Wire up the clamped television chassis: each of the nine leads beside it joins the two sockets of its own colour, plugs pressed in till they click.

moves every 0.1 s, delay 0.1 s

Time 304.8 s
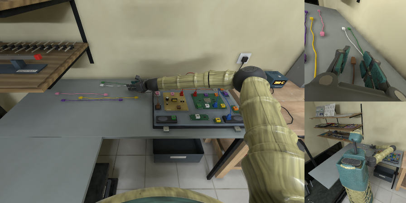C543 R463649452426543552557500582040e600579365 E488542

R499503503500487500500
R499502503500491500490e487484504
R498503502500496500500
R497503502500499500488
R497505501
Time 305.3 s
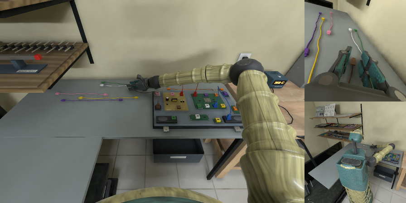C543 R462651454419543539544500590027e595571367 E488542

R497505501
R496505501
R496504501e496501501
R497504501e496500501
R500500500e500500500
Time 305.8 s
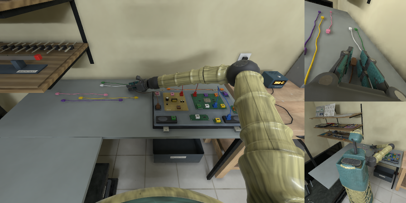C543 R461653455419543539544500590023e593573368 E488542

Re503502499
hold
hold
hold
hold
R500500499
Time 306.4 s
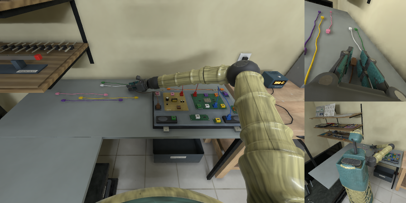C543 R461653455419543539544500590023e593573368 E488542

R500500499500500500476
hold
hold
hold
hold
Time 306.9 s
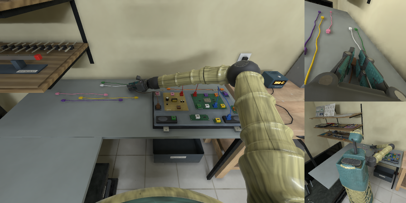C543 R461653454419543539544500590015e593574368 E488542

hold
R504485496500501500500
R508472492500504500500
R510468488500512500500e530503489
R510472487500520500500e537535487
R512476488500525500500
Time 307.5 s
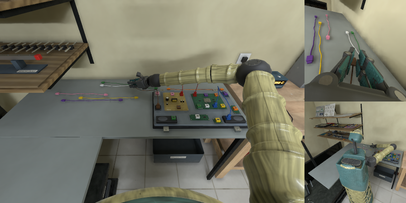C543 R464642451425543550555500584015e601571366 E488542

R514477490501528500500
R513477489501530500500
R511478488501531500500
R510480489501531500500
R510482490500531500500
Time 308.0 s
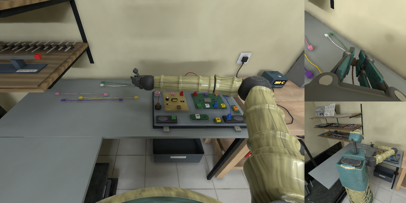C543 R472629444461543581590499544015e608588362 E488542

R509483491500531500500
R507483490500531500500e458486516
R507483490500531500500e453467517
R507484491500531500500
R507483492499532499500e447449511
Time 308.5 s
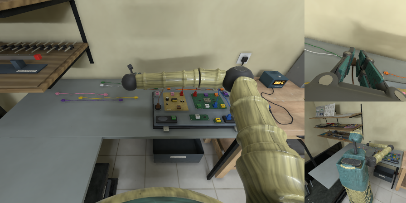C543 R477620439510542590599500489015e591580369 E488542

R507485493499532499500e443440508
R507482494499532499500e445445503
R507484493499530500500e450454499
R509485495500529500500e454464497
R509486495500529500500e456471496
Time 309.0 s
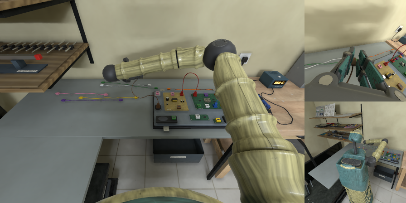C543 R482612435557543570578499437015e564555372 E488542

R508487494499529500500e454465492
R509486494499530500500e449456486
R510485494500531500500e447455481
R511486494500531501500e449462480
R513487494500531503500e459471482
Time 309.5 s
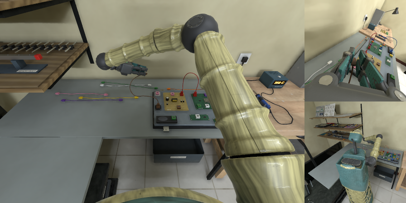C543 R488605432586542528532498405015e539535366 E488542

R514487494500530506500e469478485
R516487494500530508500e478482487
R516488493501529508500e486485489
R517489492502529509500e495486492
R518490491503529509500e503486494
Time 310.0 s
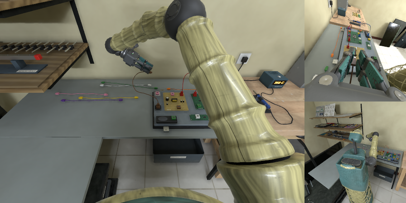C543 R497598428583552479476499403015e524523358 E488542

R519492490504529509500e506483492
R520492489505528509500e508478490
R520493487507528509500e521476491
R520493486508528509500
R522495486509527509500
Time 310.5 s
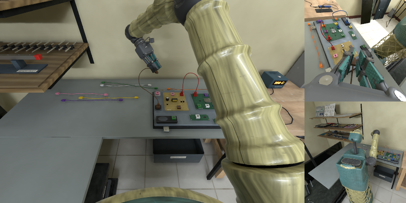C543 R508594422552568448430500429015e529512354 E488542

R522496486510527509500
R521497484512527508500
R521498482514527507500
R522499481515526505500
R523499481516525504500
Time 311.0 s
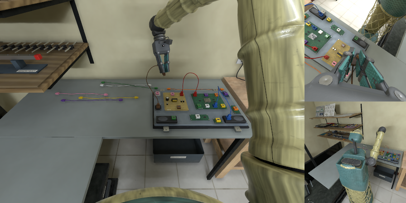C543 R519593413513585449404499473015e554495344 E488542

R525501479519520503500
R527503476522515502500
R530506474524508501500
R531512474524502500500e524467449
R527524478525500499500e513474458
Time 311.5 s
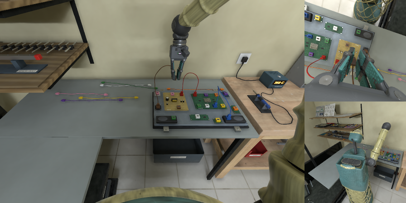C543 R534596400498599484400498501015e573474320 E488542

R522534482525500499500e496479468
R515540486523500500500e475486482
R507543491522500500500e454492497
R502543495520500499500e439499509
R499540498516500499500e432507517
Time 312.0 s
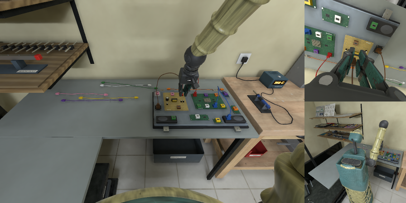C543 R544617392498596528400498501015e567465306 E488542

R499537499511500500500
R499537500506500500500
R499534500
R499528501
R500518500
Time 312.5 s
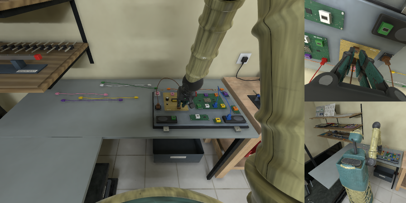C543 R544636391499591541400498501015e539472318 E488542

R500507500
hold
hold
hold
hold
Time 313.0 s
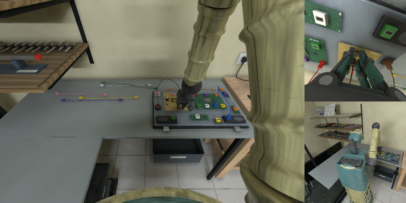C543 R544639391499591541400498501015e536475322 E488542

hold
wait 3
R500500499
R499502498501500500500
R499504498e498502503
R499505499e501503504
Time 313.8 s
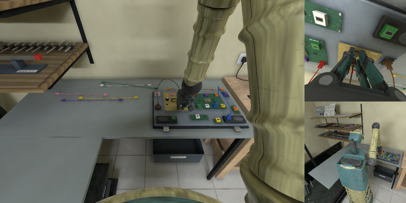C543 R543640391499591541400498501015e535476322 E488542

R500505499e499503504
R500505499e497504504
R499505500e497504504
R499505500e497504505
R500506500e497504505
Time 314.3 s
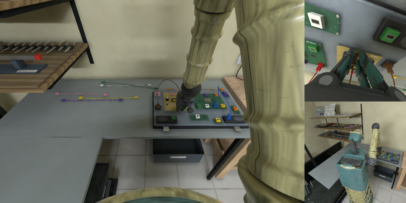C543 R543642391499591542400498501015e534477324 E488542

R500507500e497505506
R500508500e497506506
R500508500e498506506
R500509500e498507506
R500511500e500507508
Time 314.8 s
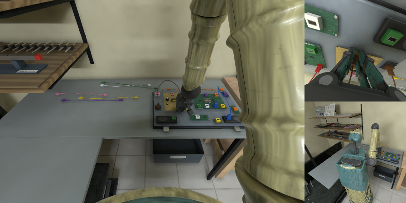C543 R544644391499590543400498501015e532479326 E488542

R500501501500500500500
R500501501498500500500
hold
R500501500
hold
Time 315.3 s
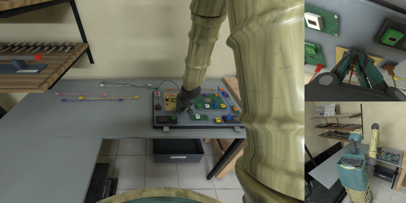C543 R543644391499590543400498501015e532479326 E488542

hold
R500501500499500500500
R500501500498500501500
hold
hold
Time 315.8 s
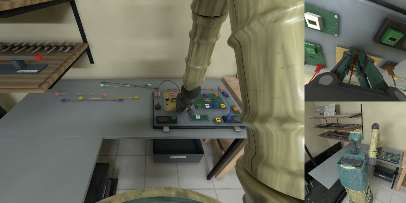C543 R544644391498591542400498501015e534479326 E488542

hold
R499500500500500500500
hold
hold
hold
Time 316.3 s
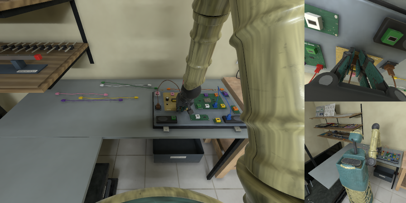C543 R543644391498591542400498501015e534479326 E488542

R500500500500500500510
R500500500500500500508
hold
hold
hold
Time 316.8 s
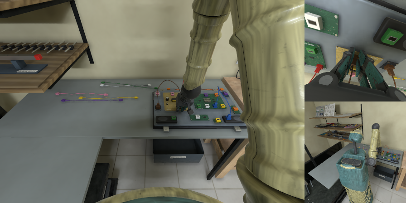C543 R543644391498591542400498501018e534479326 E488542

hold
R499499499
R500489494494500500500
R500477488488500500500
R502470486482500500500
R502470485477500499500e566487483
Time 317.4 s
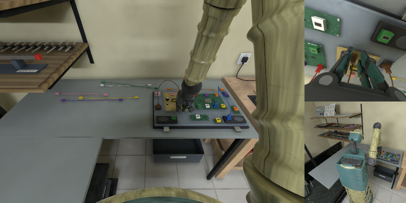C543 R544640388498594534400498501023e545474322 E488542

R500467485474499500500e551493486
R497461482473499500500e543496488
R497451486476495500500e536496487
R497441497482489499500e525495485
R493441512486485498517
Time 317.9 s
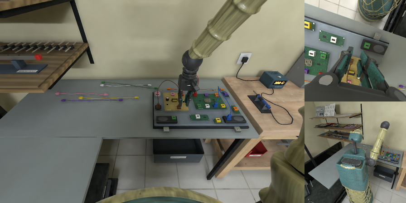C543 R543619380499600490400498498023e572469313 E488542

R486446527486482498500
R481462540485480497500
R477484550485479495500
R474502554486478494500
R473514554486478493500
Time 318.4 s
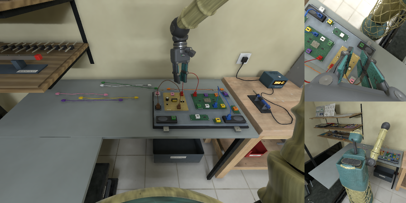C543 R536595396511593466406499465028e568475323 E488542

R474518551487478492500
R474520550488478491500e448557549
R474521549489477489500e446561543
R474523547490478488500
R474525544491478488500
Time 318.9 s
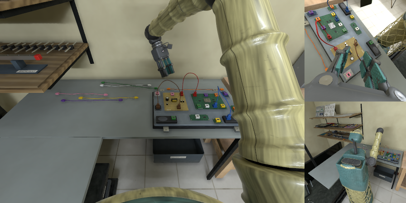C543 R523604425542579456428499430040e541505351 E488542

R475528543492478488500
R476533541493479487500
R477539538494479487500
R479544533496479487500e452576505
R481547528497481487500e458576498
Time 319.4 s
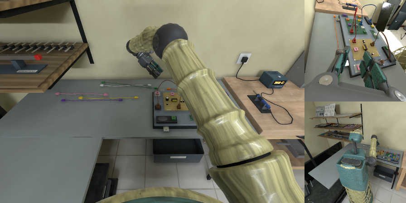C543 R510620448573560467460498409040e513545363 E488542

R484547522498483488500e469573496
R489543514499486491500e483552495
R494537506499489493500
R497527502500492495500
R498521500500495497500
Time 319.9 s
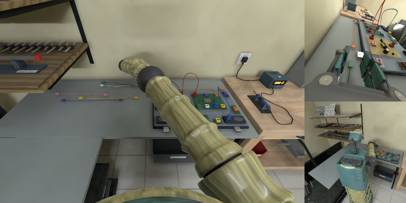C543 R503643458589544486485499401040e499578362 E488542

R499511500
hold
hold
hold
R499500500
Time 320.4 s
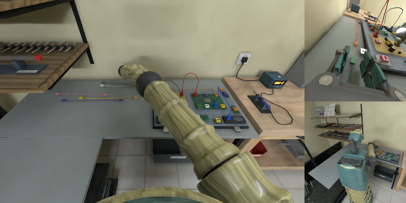C543 R503648458590542490490499401040e498582362 E488542

hold
hold
hold
R501501500
R503503500501499500500
R505504499501499500490
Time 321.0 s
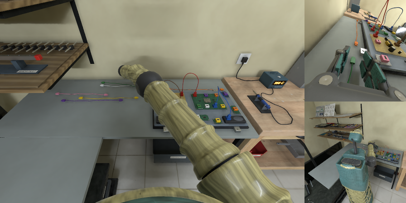C543 R503649459590542490490499401040e498582362 E488542

R504503499
R503504500500500500487
R503505500
R503504499
R503503499
